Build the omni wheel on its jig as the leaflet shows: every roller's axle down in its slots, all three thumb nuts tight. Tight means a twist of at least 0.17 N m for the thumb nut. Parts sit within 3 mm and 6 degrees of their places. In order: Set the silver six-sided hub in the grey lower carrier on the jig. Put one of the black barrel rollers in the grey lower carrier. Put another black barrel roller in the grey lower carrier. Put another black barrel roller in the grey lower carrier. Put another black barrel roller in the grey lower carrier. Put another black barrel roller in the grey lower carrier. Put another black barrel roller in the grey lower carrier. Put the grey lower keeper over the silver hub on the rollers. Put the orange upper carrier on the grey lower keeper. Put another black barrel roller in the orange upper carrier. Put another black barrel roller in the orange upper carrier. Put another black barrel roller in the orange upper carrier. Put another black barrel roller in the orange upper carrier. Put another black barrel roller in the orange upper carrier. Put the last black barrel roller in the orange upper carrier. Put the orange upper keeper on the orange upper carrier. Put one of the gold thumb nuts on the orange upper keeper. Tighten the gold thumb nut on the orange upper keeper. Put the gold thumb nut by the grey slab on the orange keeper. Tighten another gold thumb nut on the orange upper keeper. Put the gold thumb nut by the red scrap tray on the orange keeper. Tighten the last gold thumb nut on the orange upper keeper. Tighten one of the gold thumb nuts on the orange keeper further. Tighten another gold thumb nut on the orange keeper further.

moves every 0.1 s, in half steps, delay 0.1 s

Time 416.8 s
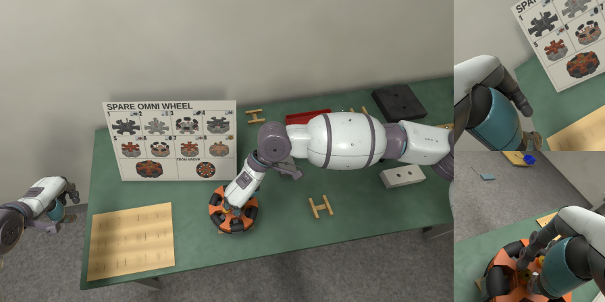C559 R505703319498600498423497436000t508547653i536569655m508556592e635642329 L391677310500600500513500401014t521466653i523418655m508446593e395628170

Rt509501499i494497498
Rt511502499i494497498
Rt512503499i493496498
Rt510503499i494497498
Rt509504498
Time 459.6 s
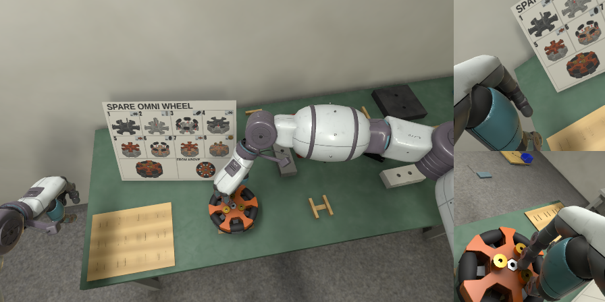C559 R497703328498600498423497436000t509544653i535572656m509556587e627643331 L391677310500600500513500401014t521466653i523418655m508446593e395628170

Rt508505499i496494498
hold
Rt501499499i499500499
Rt499497499i502502499
Rt498496500i503503500
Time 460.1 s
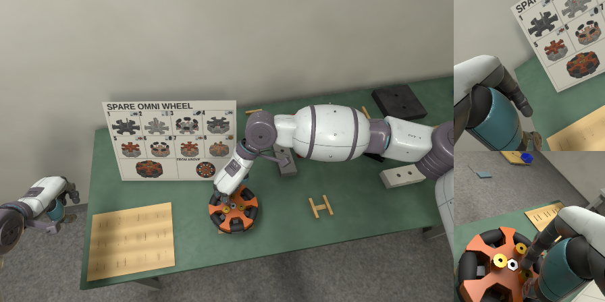C559 R497703328498600498423497436003t513541653i531574656m509556587e626643331 L391677310500600500513500401014t521466653i523418655m508446593e395628170

Rt497498500i503502500
Rt495501500i504499500
Rt494504500i506496500
Rt494505500i505495500
Rt498506500i502495500
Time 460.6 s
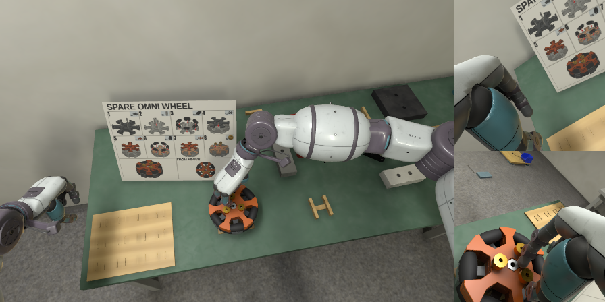C559 R498703328498600498423497436005t507540653i537575655m509556587e627643331 L391677310500600500513500401014t521466653i523418655m508446593e395628170

Rt503507500i498494499
Rt507508499i495492498
Rt508507499i495492498
Rt507504500i496494499
Ri497495498
